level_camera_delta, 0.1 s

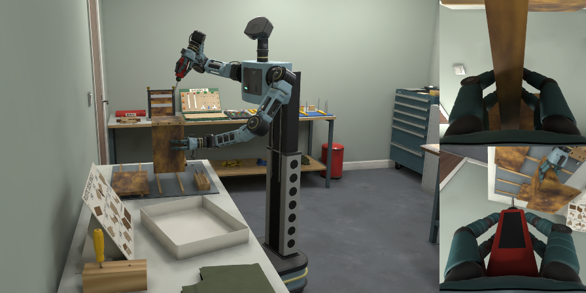R -221 192 2503, -46 86 -21, 45 3 -89, 35, tips 19 -26 129, 19 25 130, -19 25 130, -19 -25 130. L -257 562 2295, -98 -1 -19, 19 -1 -98, 8, tips 19 9 130, 19 -16 130, -19 -16 130, -19 9 130. Base. Camera 759, 0 24 97, 100 0 0

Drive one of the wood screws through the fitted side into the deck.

R527513480507479492485t500528489i501455472m501456474r501543473 L500500500500500501492t500469479i500547459m500546462r500456456 B500500500
